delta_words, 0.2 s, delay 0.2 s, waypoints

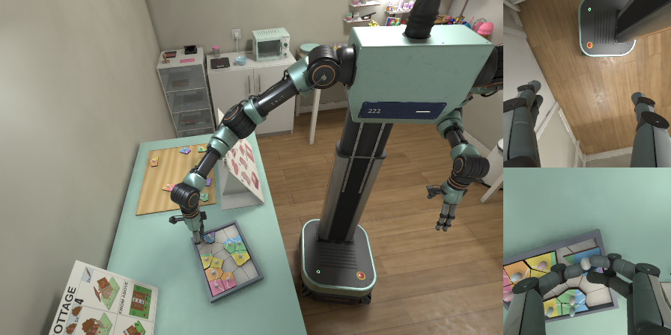R -246 869 543, 0 100 0, -17 0 99, 5, tips 0 -14 130, 12 11 131, -12 6 129. L 659 844 605, -3 100 1, 19 0 98, 126, tips 0 75 145, 12 -74 147, -12 -74 147. Base. Camera 930, -4 69 72, 100 5 0

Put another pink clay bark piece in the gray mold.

R right 2 near 4 ccw 1 close 5t500503498i500495497m500500500 L right 2 down 1 near 3 tipaway 0
